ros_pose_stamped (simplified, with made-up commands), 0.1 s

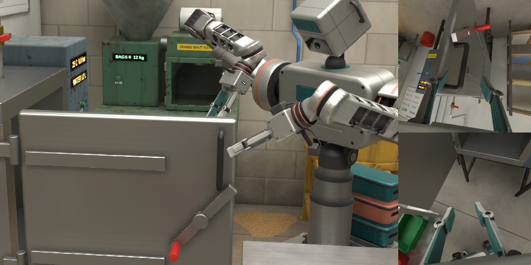R 471 -179 1096, 57 -7 -82, -20 -98 -5, 50. L 758 251 1151, 23 -80 -56, 96 27 1, 76. Camera 1819 1312 1592, -63 -73 -26, -76 65 2
right_pose: {position: {x: 0.4707, y: -0.1785, z: 1.0964}, orientation: {x: 0.948, y: -0.105, z: 0.300, w: 0.005}}
right_gripper: {position: 0.0495}
left_pose: {position: {x: 0.7583, y: 0.2508, z: 1.1512}, orientation: {x: 0.536, y: 0.702, z: -0.281, w: 0.377}}
left_gripper: {position: 0.0758}

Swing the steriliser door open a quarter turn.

right_pose: {position: {x: 0.4710, y: -0.1786, z: 1.0961}, orientation: {x: 0.948, y: -0.105, z: 0.299, w: 0.005}}
left_pose: {position: {x: 0.7587, y: 0.2538, z: 1.1524}, orientation: {x: 0.536, y: 0.702, z: -0.281, w: 0.375}}
left_gripper: {position: 0.0814}
